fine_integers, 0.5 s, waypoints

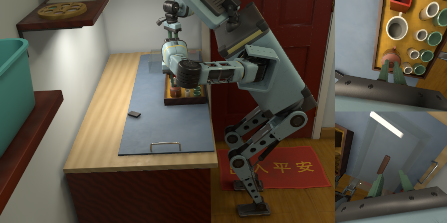R 450 -337 155, 0 0 -100, 63 -77 0, 42. L 437 111 96, 0 0 -100, -100 0 0, 13. Base. Camera 359 1755 931, 7 -85 -52, -100 -3 -7
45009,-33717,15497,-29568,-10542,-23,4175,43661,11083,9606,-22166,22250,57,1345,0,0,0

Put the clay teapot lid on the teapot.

45027,-33720,15478,-29569,-10673,23,4175,43664,11085,9606,-22282,22129,119,2945,-16,21,-1
